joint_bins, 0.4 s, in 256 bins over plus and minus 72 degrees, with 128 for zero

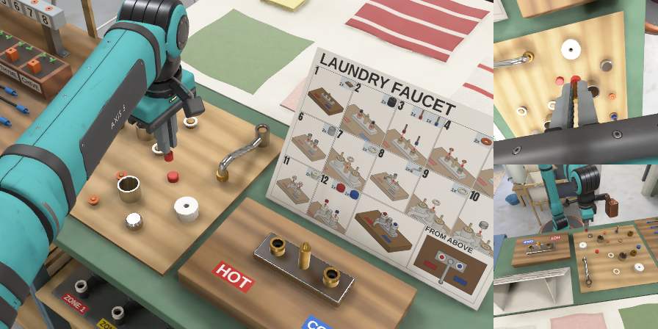R joints -13 -7 101 0 87 -70, 569 120 184, 0 1 -100, -99 13 0, 7. Camera 4 -327 873, 61 32 -72, 47 -88 0

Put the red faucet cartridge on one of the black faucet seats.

147 125 131 128 129 109 0
